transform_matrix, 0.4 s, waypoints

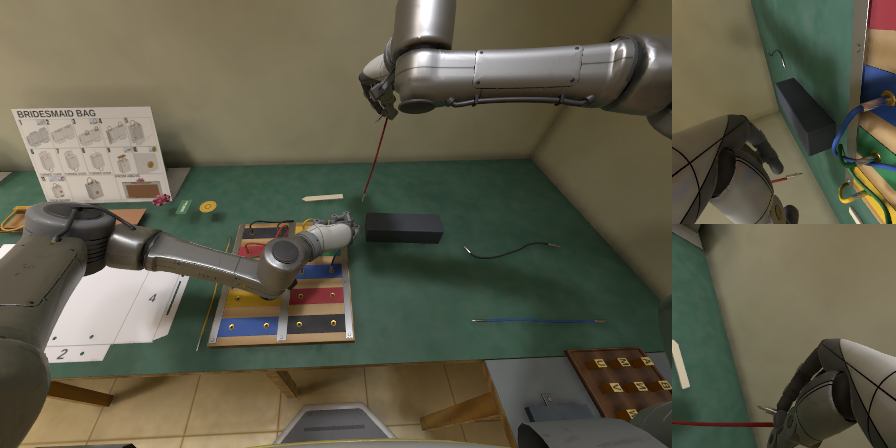R 695 -132 359, 28 -31 -91, 85 52 9, 0, tips 18 42 122, 20 57 124, 7 48 68, -11 47 60. L 584 -20 122, 93 -1 -38, 1 100 0, 23, tips 15 -24 122, 17 -78 123, 7 -47 80, -11 -44 71. Base. Head -2 49. Camera 134 -4 628, 66 -3 -75, -4 -100 0
right matrix: -0.445 0.849 0.284 0.695 0.794 0.521 -0.314 -0.132 -0.415 0.086 -0.906 0.359; gripper: 0.000; thumb: 0.018 0.042 0.122; index: 0.020 0.057 0.124; middle: 0.007 0.048 0.068; ring: -0.011 0.047 0.060
left matrix: -0.378 0.011 0.926 0.584 0.007 1.000 -0.009 -0.020 -0.926 0.003 -0.378 0.122; gripper: 0.023; thumb: 0.015 -0.024 0.122; index: 0.017 -0.078 0.123; middle: 0.007 -0.047 0.080; ring: -0.011 -0.044 0.071
base: 0.000 0.000 0.000
head: -0.040 0.848

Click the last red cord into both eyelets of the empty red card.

right matrix: -0.565 0.761 0.318 0.647 0.683 0.648 -0.337 -0.062 -0.462 0.027 -0.886 0.359; thumb: 0.020 0.053 0.118; index: 0.021 0.049 0.119; ring: -0.011 0.047 0.061
left matrix: -0.378 0.012 0.926 0.584 0.008 1.000 -0.009 -0.020 -0.926 0.004 -0.378 0.123; thumb: 0.016 -0.024 0.122; middle: 0.007 -0.048 0.079
